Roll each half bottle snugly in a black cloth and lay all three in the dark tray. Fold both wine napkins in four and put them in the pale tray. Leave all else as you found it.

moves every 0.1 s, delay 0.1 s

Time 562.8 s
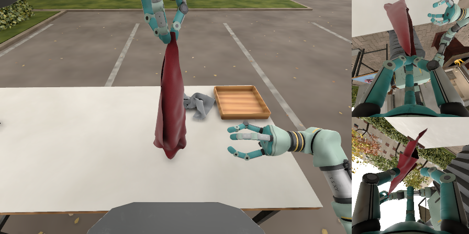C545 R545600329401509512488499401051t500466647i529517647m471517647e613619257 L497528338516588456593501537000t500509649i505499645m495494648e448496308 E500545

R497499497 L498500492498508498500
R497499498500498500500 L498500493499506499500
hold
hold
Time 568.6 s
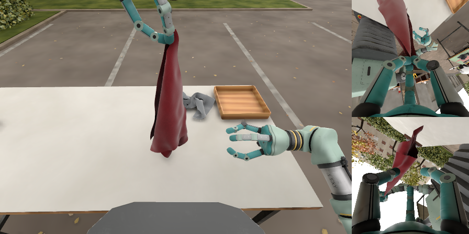C545 R544600328401509508491499400051t500466647i529517647m471517647e613619258 L497528339547587481537500593000t500508648i504498645m495494648e418498304 E500545

L499498501500483499500
L499498501500483499500
L498499501500483500500
L498499501500482500500
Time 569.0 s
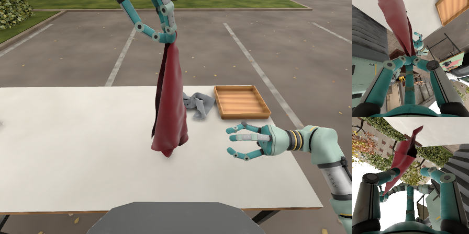C545 R544601328401509509491499400051t500466647i529517647m471517647e613619258 L497528340550586492516500599000t500508648i504498645m495494648e414497302 E500545

L499499501500482500500e495493491
L499499501500482500500
L499499500500483500500
L499499501500483500500
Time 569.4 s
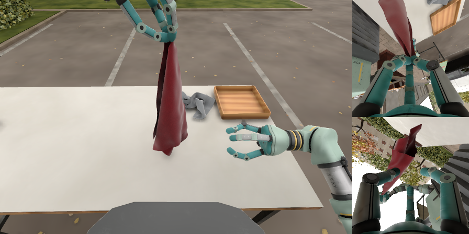C545 R544600328401509508491499400051t500466647i529517647m471517647e613619258 L497528341550586503494500600000t500508648i504498645m495494648e412495298 E500545

L499499501500483500500
L499499501500483500500
L499498501500483500500
L499498501500482500500
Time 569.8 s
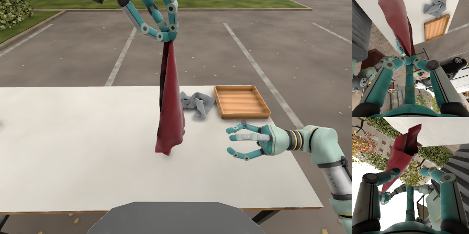C545 R544600328401509508491499400051t500466647i529517647m471517647e613619258 L497528342549586513473501596000t500508648i504498645m495494648e411492295 E500545

L499498501500482500500
L500499500500482500500
L500499500500483500500
L500499501500483500500
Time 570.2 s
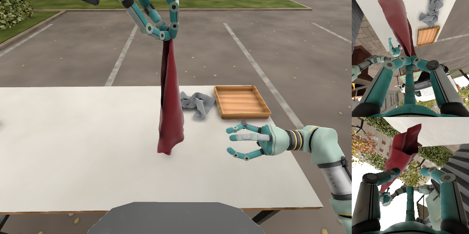C545 R544600328401509509491499400051t500466647i529517647m471517647e613619258 L497528343544586524452501588000t500508648i504498645m495494648e412488292 E500545

L499499501501483500500
L499499501501483500500
L499499500500482500500
L500498500500482500500
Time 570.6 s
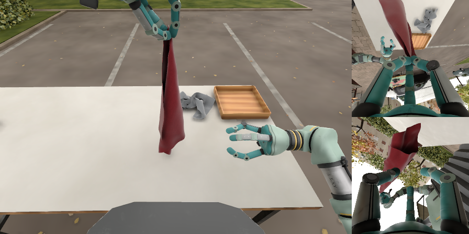C545 R544600328401509508491499400051t500466647i529517647m471517647e613619258 L497528344538586533434500575000t500508648i504498645m495494649e414484288 E500545

L500498500500482500500
L500499501500483500500
L499499501500483500500
L499499501500483500500
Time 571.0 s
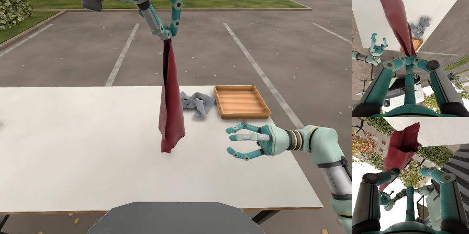C545 R544600328401509509491499400051t500466647i529517647m471517647e613619258 L497528345530587540419501559000t500508648i504498645m495494649e419480286 E500545

L499498500500483500500e518487492
L500499500500483500500
L500498500500482500500
L500499501500482500500
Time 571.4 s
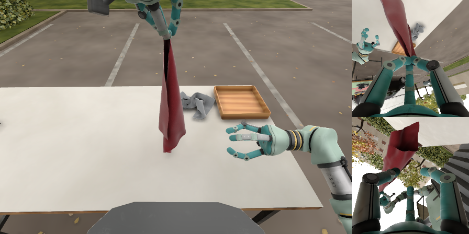C545 R544601328401509508491499400051t500466647i529517647m471517647e613619258 L497529346520587546408501540000t500508648i504498645m495494649e425476282 E500545

L500499501500482500500
L499499501500483500500
L499499500500484501500
L499498500500486500500e516498501
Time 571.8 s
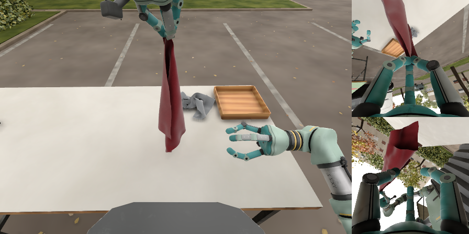C545 R544601328401509509491499400051t500466647i529517647m471517647e613619258 L497529347510587549402501518000t500508648i504498645m494494649e432473280 E500545

L499498500500488500500
L499499500500491500500e508503507
L499499500501493500500
L499499499500495500500
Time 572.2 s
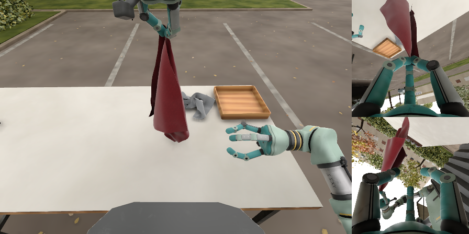C545 R544601328401509509491499400051t500466647i529517647m471517647e613619258 L497528348502587550400500504000t500508648i504498645m494494649e435473281 E500545

L499499499500497500500
hold
hold
hold
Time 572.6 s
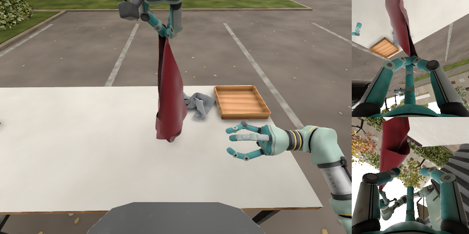C545 R544601328401509509491499400051t500466647i529517647m471517647e613619258 L497529348500587550400500500000t500508648i504498645m494494649e436473281 E500545

hold
hold
hold
hold
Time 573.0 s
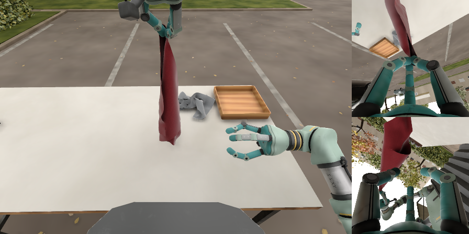C545 R544601328401509509491499400051t500466647i529517647m471517647e613619258 L497529348500587550400500500000t500508648i504498645m494494649e436473281 E500545

hold
hold
hold
hold
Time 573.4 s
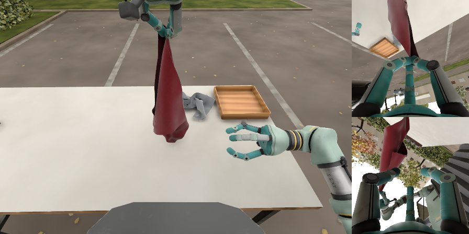C545 R544601328401509509491499400051t500466647i529517647m471517647e613619258 L497529348500587550400500501000t500508648i504498645m494494649e436473281 E500545

hold
hold
hold
L499498499
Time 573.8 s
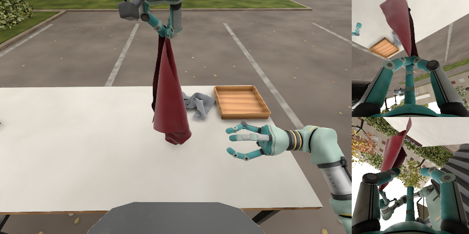C545 R544601328401509509491499400051t500466647i529517647m471517647e613619258 L497529348500587550400500501000t500508648i504498645m494494649e436473281 E500545

L499498500
hold
L499498499
hold
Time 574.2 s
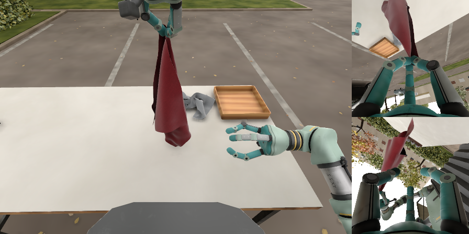C545 R544601328401509509491499400051t500466647i529517647m471517647e613619258 L497528348500587550400500501000t500508648i504498645m494494649e437473281 E500545

hold
hold
hold
hold
